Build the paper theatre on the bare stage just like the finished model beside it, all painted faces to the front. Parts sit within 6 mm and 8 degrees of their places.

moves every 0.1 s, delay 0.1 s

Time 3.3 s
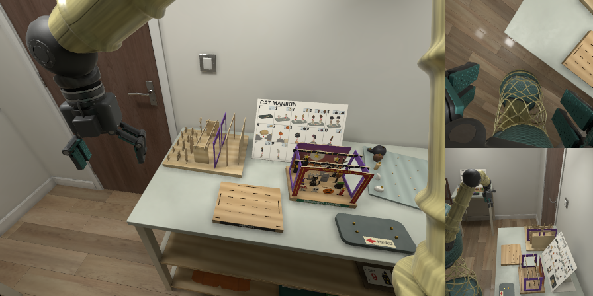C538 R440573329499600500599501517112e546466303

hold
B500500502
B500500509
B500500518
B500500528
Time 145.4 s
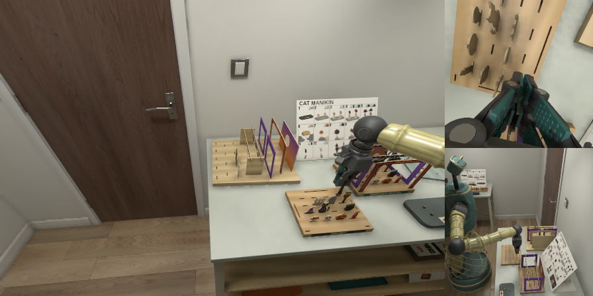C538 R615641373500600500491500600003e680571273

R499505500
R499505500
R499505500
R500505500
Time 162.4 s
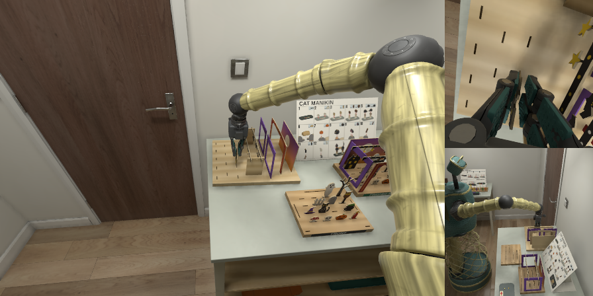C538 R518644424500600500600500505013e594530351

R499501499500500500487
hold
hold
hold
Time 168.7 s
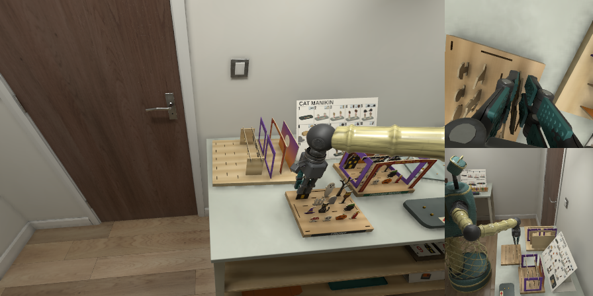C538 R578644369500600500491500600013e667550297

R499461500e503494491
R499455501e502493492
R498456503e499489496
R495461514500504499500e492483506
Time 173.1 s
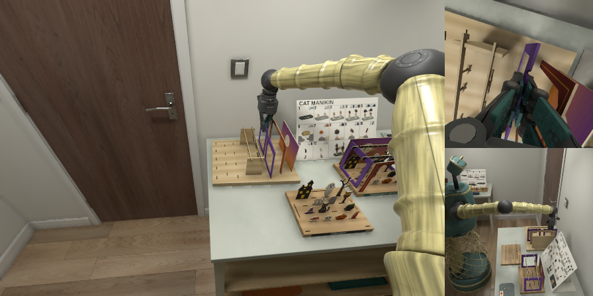C538 R553629453500600500600500505002e603535350

R500482500
R500468500
R499456499
R499448499e499480492
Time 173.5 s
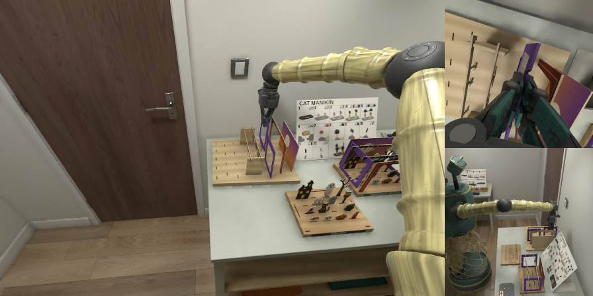C538 R553617453500600500600500505002e602529347

R499445499e499482492
R499444500e497481492
R500446499e495481492
R500451495500499500500e497481492
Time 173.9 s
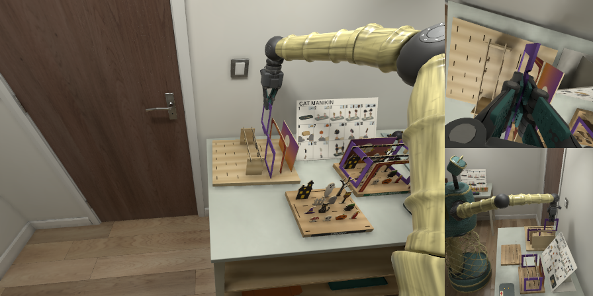C538 R553593453500600500600500505002e602521343

R501460489500496499500e503483489
R504470475500486499500e519484482
R508481462499476500500e533487475
R509489458499468501500e537494475
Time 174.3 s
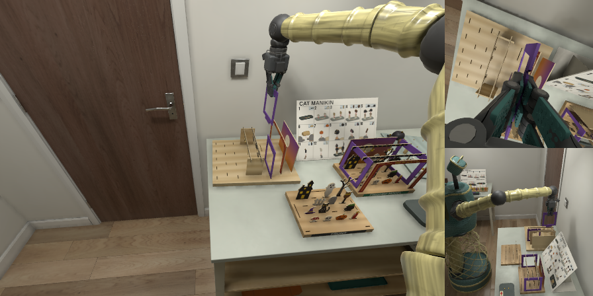C538 R555580443500600501597499524002e610514336

R508495461499463500500e535500478
R506500464499462500500e533504481
R506501465499462500500e532506481
R507500464499462500500e531508481
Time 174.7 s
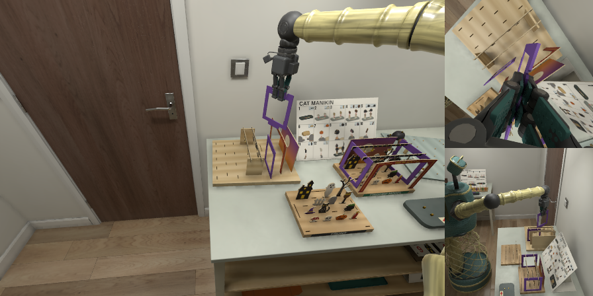C538 R558579427500600501570499572002e624515326

R507499463499461500500e530510481
R507500463499461500500e529511482
R507501464499462500500e528511482
R507500464499462500500e527512482
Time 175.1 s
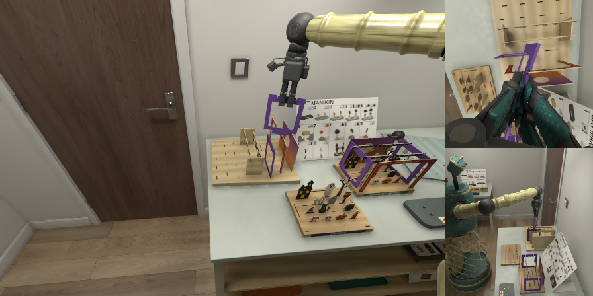C538 R562579411500600501520499598002e637519318

R506500464499462500500e525513482
R506501464499461500500e524514482
R506501464499461500500e524515482
R507505464499462500500e523517483
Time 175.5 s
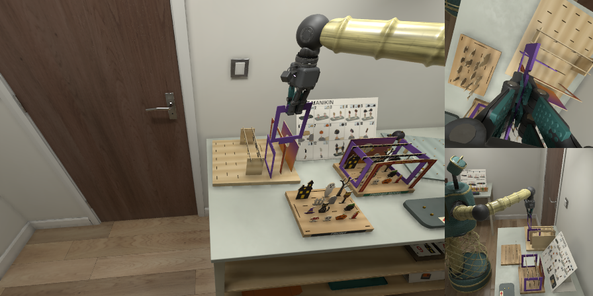C538 R564579396500600501463499593002e648525310

R507509464499462500500e522519483
R506512464499462500500e522521483
R506513464499462500500e521521483
R506513464499462500500e520521483
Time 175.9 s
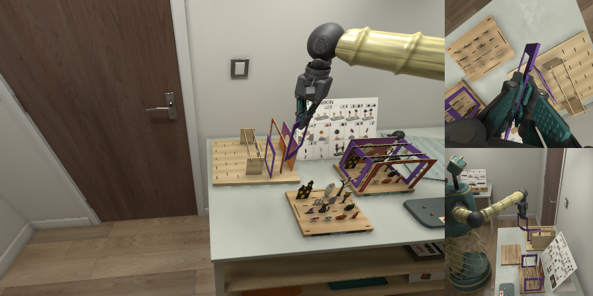C538 R567583381500600501419499558002e658533302

R507514464499462500500e519522482
R507515463499463500500e519523481
R507516461499466500500e519525480
R507520463499474500500
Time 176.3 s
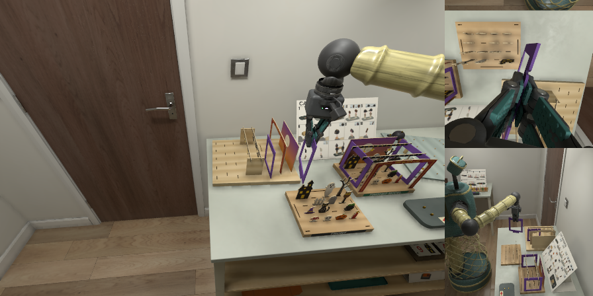C538 R571590365500600501400500508002e667544294

R506527467499482500500
R503537481499491500500
R500546493499497500500
R499551500
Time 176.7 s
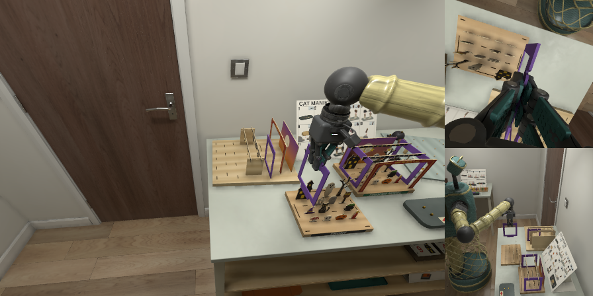C538 R572605356500600500400500491002e671552289

R500549500
R500538499501500500500
R500525499
R499513500
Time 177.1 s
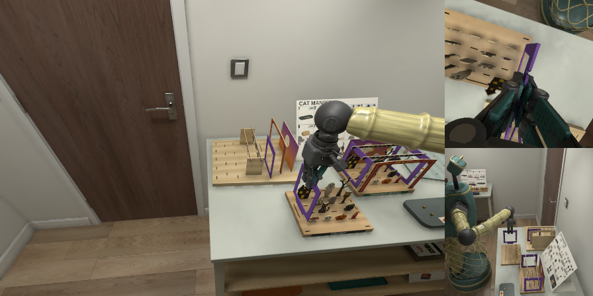C538 R572622356500600500400500491002e672556290

R499507500
hold
hold
hold
hold
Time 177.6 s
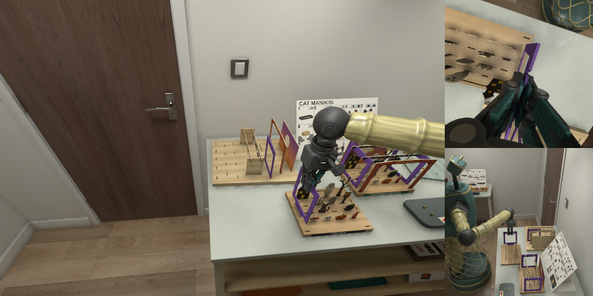C538 R572624356500600500400500491002e672557290

hold
R498499500
hold
hold
hold
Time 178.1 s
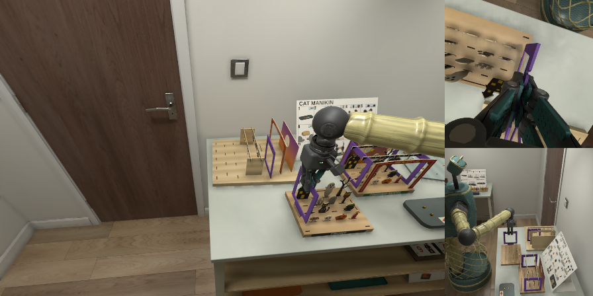C538 R572624356500600500400500491002e672556290

hold
R499501501
R498503502
R499504501e500505502
R499504500e500504501
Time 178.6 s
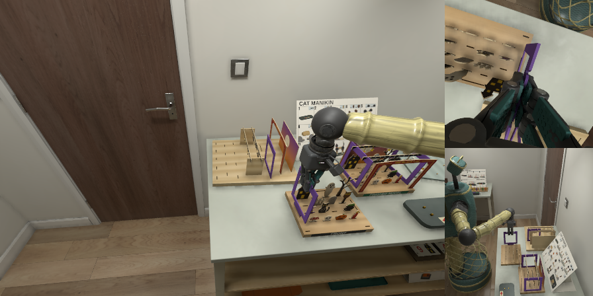C538 R572625356500600500400500491002e672557291

R500505499e500502500
R499505500
R499506500
R500505500
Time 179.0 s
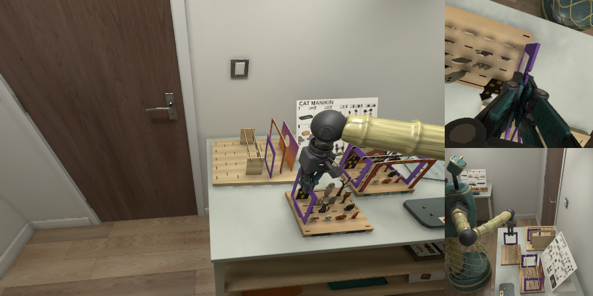C538 R572627356500600500400500491002e671557291

R500505500
R499505499
hold
hold
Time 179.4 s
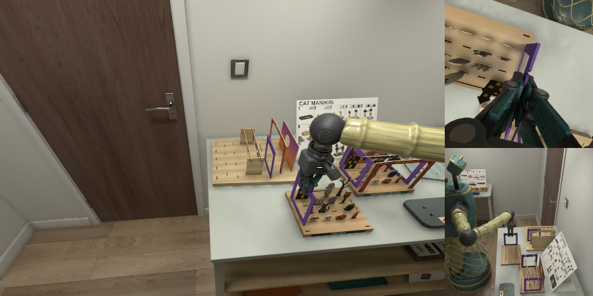C538 R572629356500600500400500491002e671558291

hold
R500500500
R500500500500500500510
R500500500500500500507
hold
